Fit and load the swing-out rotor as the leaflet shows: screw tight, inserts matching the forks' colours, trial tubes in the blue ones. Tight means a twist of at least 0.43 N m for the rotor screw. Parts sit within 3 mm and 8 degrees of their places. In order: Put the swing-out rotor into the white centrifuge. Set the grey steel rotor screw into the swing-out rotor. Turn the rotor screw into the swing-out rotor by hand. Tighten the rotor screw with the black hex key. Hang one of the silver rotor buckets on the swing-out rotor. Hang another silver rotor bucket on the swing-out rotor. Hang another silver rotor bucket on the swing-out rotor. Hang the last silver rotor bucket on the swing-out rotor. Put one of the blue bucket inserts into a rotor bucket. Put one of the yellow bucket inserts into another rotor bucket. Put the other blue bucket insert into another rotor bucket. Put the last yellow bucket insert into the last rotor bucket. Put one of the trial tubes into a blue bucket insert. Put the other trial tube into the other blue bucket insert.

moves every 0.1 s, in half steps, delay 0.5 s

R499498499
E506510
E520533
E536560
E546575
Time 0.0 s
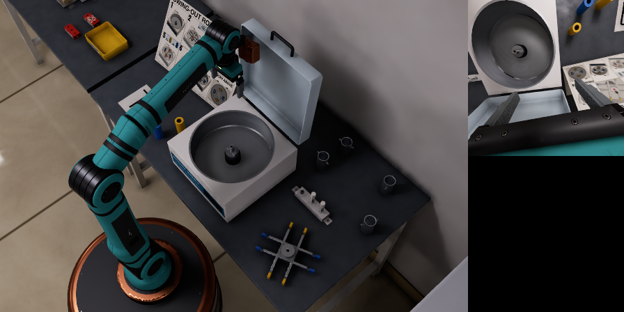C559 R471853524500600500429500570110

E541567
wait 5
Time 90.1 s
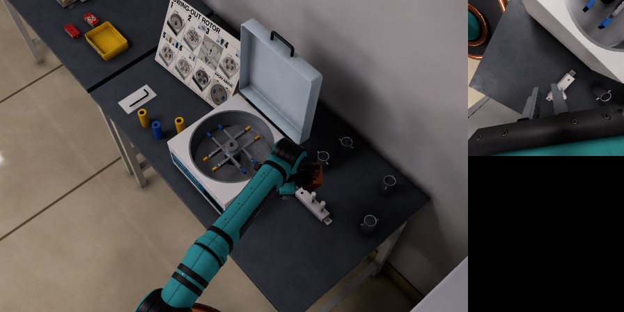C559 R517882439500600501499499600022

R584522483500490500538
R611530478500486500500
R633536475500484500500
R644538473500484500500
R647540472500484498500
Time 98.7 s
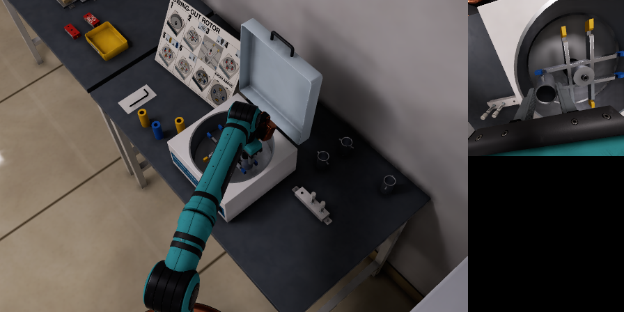C559 R486888475501600500436500577039

R498500499
hold
hold
hold
R498496499500500500514
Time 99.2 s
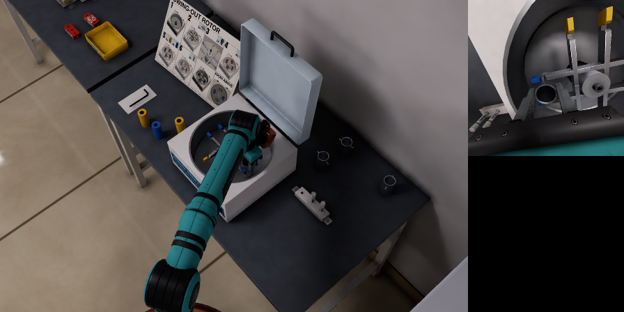C559 R486898475500600500436500577039

R498496499500500500511
hold
hold
R500494497
R500472497
R507450495501500498500
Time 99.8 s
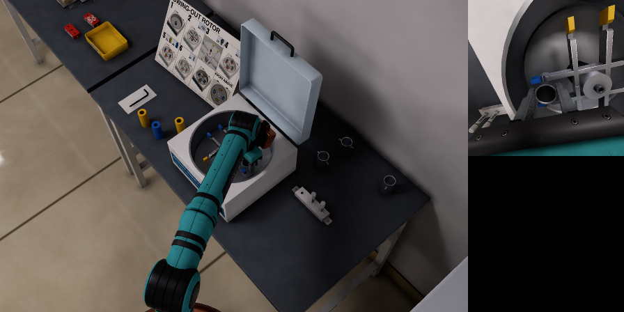C559 R486898475500600500436500577050

R538432485508500494500
R577434473513498487500
R618448458520496483500
R642466452522496480500
R655484454523494480500
R662494460520492480500
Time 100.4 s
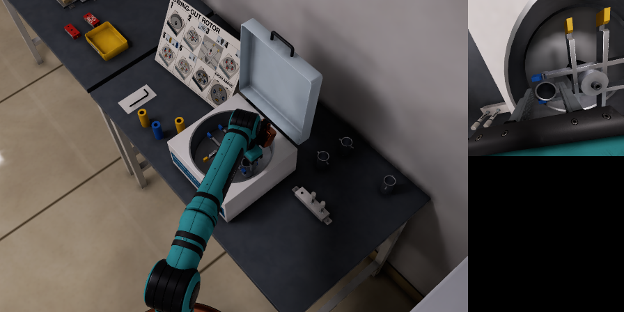C559 R486895475501600500436500577050

R664504468517490483500
R666510475513488485514
R666516483511486488500
R667520489508484489500
R666524494506482492500
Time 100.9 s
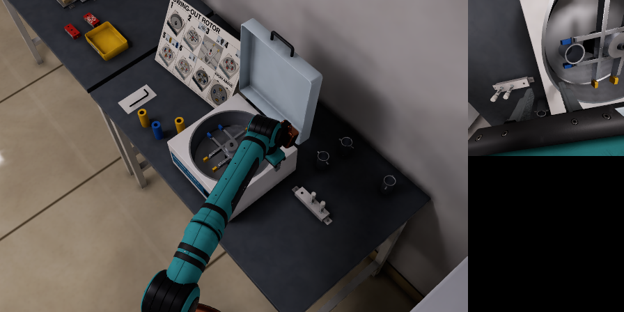C559 R509885468511599513434497575050

R664528497504482493500
R663530500503482495500
R662532503500482494500
R660534505501480494500
R659536505499480496500
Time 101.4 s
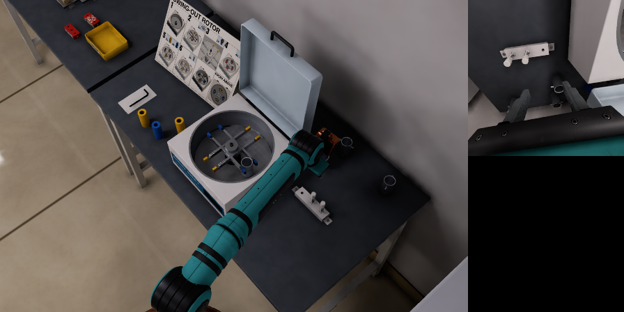C559 R544887464518595524427497568064

R653540505500482497500
R638542502501484497500
R607544502501486497500
R574538500501490497500
R541524500
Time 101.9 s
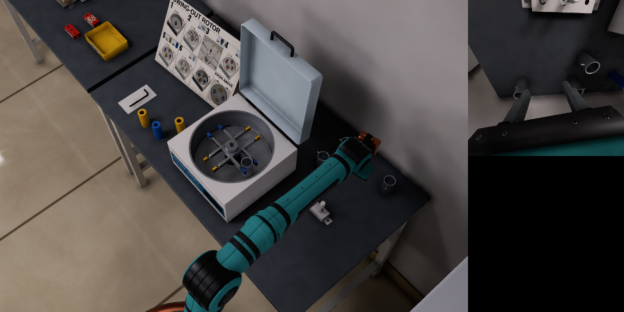C559 R578894464518594528418498558064

hold
hold
hold
R496516497502508499500
R495534498502516499500
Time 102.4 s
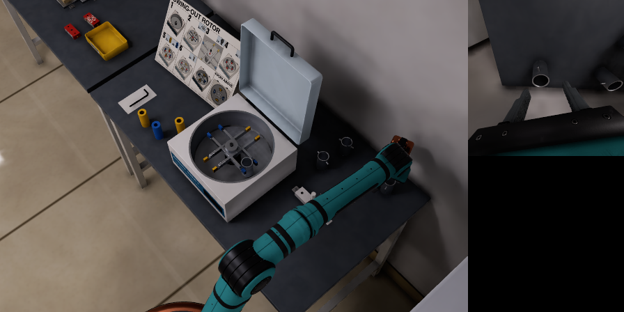C559 R605903465515594530412499548064

R495550498500516500500
R496548500
R499534498499504498500
hold
R498502497
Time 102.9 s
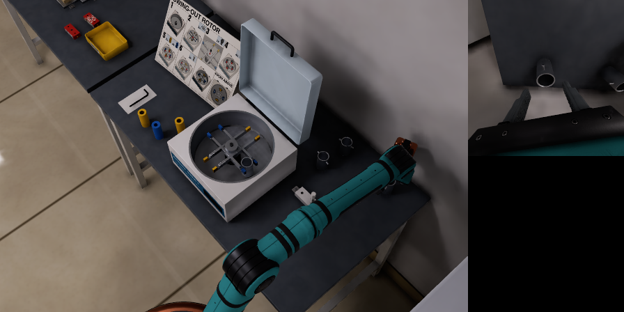C559 R607906465516594530413499549064

hold
hold
hold
R499496498500500500460
R499496498500500500460
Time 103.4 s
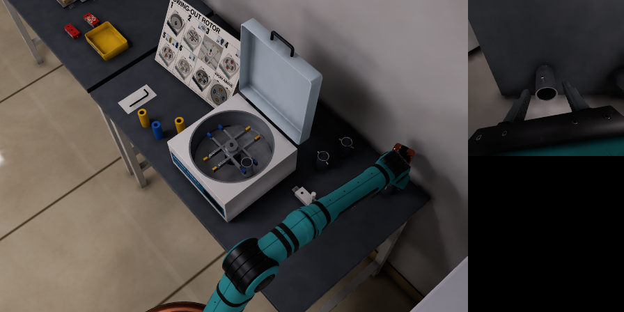C559 R607914465519594529416500554064

R499496498500500500460
R499496498500500500490
R499496498500500500490
R499496498500500500490
hold
hold
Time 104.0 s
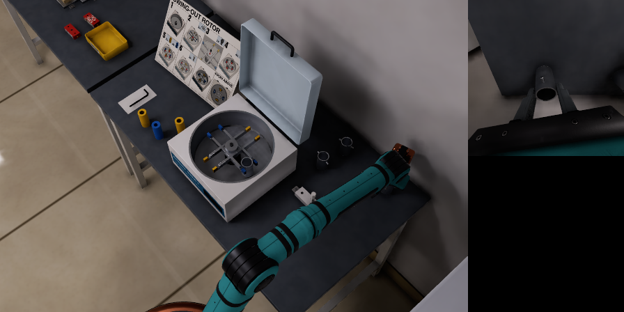C559 R607914465519594529416500554039

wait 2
R489476498502500499500
R477452498503500498500
R446424497508500495500
R415412498512502492500
R388408496517502489500
R372410497518502488500
R365414498519502490500
R362418498519502490500
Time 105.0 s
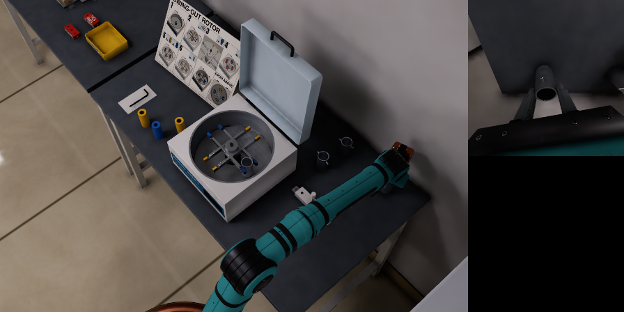C559 R605910465519594529416500554039

R358424503516502492500
R356428508514502493500
R353436517510504493500
R350444525508506494500
R350452533505508497500
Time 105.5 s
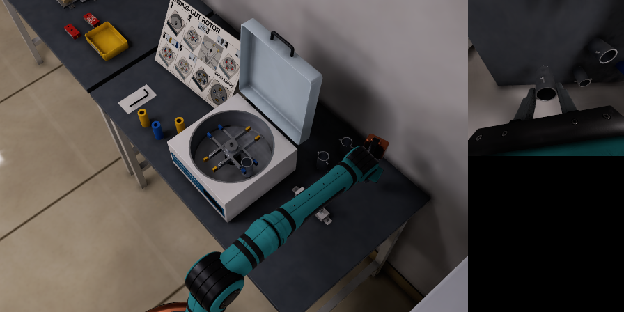C559 R581892465527588540417500556039

R350458537503508500500
R351464544498508504500
R350472550496510505500
R351478556494510505500
R351482559492510506500
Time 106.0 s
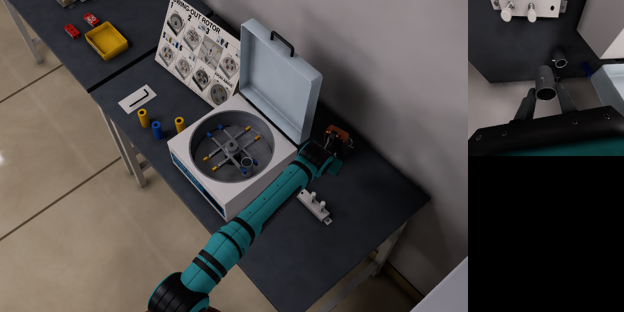C559 R551879468533582546419500558039

R352486562489510509500
R354488565489512512500
R354492566489512512500
R355496569489512512500
R354500569488512511500
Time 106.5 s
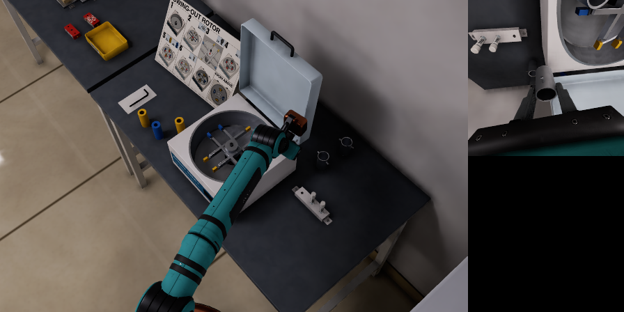C559 R520873479535584542423500564039

R355502569489512511500
R362508566489512511500
R371512560489512512500
R397520547493508510500
R424522534495506509500
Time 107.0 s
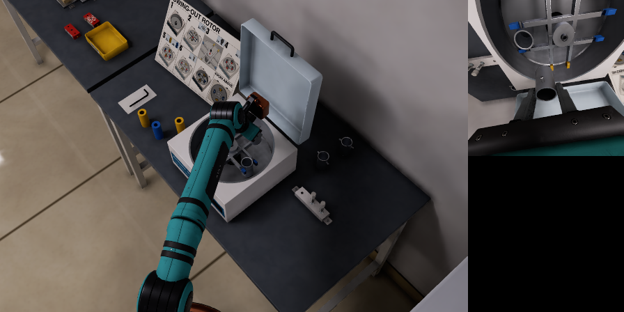C559 R490872492532589533429500570039

R459516517
R481508507
hold
hold
hold
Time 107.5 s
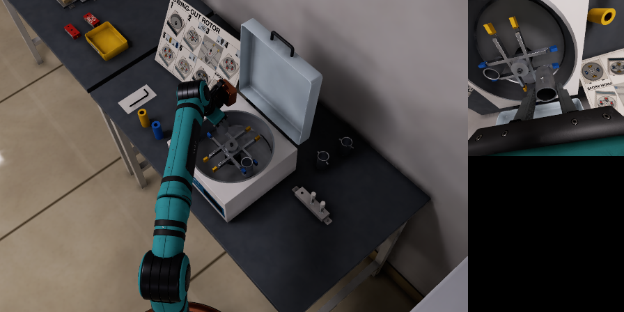C559 R463874505528593523435500576039

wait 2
R498504499
R498512499
R498522499
R500530497
R498544496
R498558496
